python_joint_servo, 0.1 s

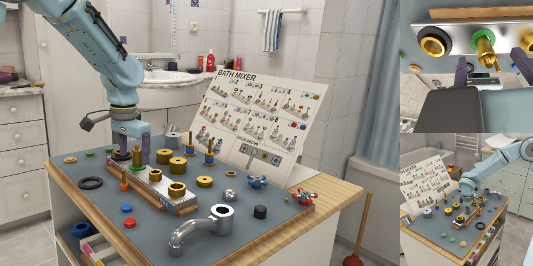R joints -3 31 16 102 -26 57 -1, 547 130 887, 0 0 -100, 17 -99 0, 72. Torso joints 422. Base. Camera 188 -541 1179, 64 70 -30, 75 -66 4
arm.servo_j([-0.056, 0.539, 0.285, 1.773, -0.456, 1.002, -0.011])
arm.gripper.move(0.072)
torso.move(0.422)
base.move(0.000, 0.000, 0.000)

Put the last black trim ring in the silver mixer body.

arm.servo_j([-0.088, 0.457, 0.299, 1.888, -0.430, 0.963, 0.047])
arm.gripper.move(0.071)
